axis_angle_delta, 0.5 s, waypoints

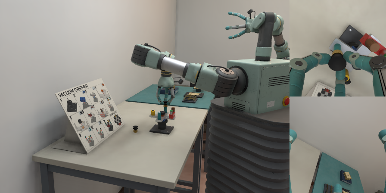R 424 -217 561, 82 57 -7, 58 -81 12, 142, tips 0 -82 147, 71 41 147, -71 41 147. L 467 201 144, 0 0 -100, -96 -26 0, 22, tips 0 19 146, 14 -14 146, -18 -4 146. Base. Camera -739 1062 538, 83 -50 -24, -51 -86 1

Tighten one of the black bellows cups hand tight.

right position: 0.0 -0.1 0.0; rotation: 0.09 0.99 0.08 0.1
left position: 0.0 -0.1 0.0; rotation: 0.04 0.04 -1.00 0.2; gripper: 2.7; thumb: 0.0 0.3 0.0; index: 0.3 -0.1 0.0; middle: -0.3 -0.1 0.0
base: 0.0 0.0 0.0
